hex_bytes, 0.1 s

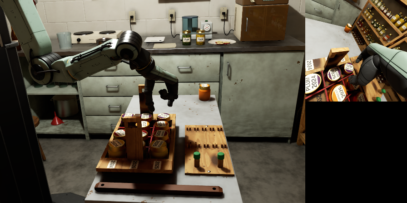R 11 397 926, -1 100 -1, 83 1 56, 37, tips 20 17 149, 19 95 150, 8 53 89, -13 48 80. Base. Camera 531, -2 38 92, 100 5 0

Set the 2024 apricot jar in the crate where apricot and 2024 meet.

8768FF801803801815AC5800800800800800800800800800800800800800800800
